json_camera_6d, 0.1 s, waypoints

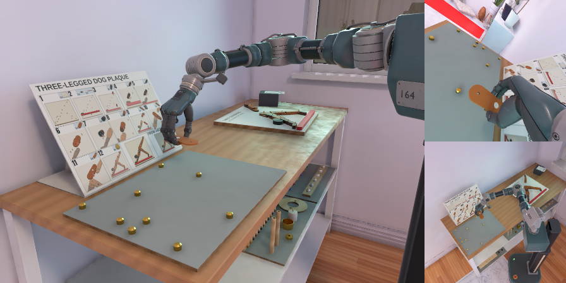R -95 -11 916, -1 95 30, -67 22 -71, 33, tips 15 23 124, 24 72 125, 6 70 125, -10 42 56, -22 41 51. Base. Camera 368, 0 -95 -31
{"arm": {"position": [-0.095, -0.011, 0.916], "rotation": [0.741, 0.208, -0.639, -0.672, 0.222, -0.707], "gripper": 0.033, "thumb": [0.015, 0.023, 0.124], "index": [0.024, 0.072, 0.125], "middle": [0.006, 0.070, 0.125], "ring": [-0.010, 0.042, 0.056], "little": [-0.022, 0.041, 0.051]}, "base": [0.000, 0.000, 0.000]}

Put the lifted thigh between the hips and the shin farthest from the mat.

{"arm": {"position": [-0.092, -0.012, 0.923], "rotation": [0.739, 0.208, -0.640, -0.673, 0.228, -0.703], "gripper": 0.018, "thumb": [0.017, 0.045, 0.118], "index": [0.023, 0.060, 0.123], "middle": [0.005, 0.059, 0.122], "ring": [-0.010, 0.044, 0.056], "little": [-0.022, 0.042, 0.051]}, "base": [0.000, 0.000, 0.001]}
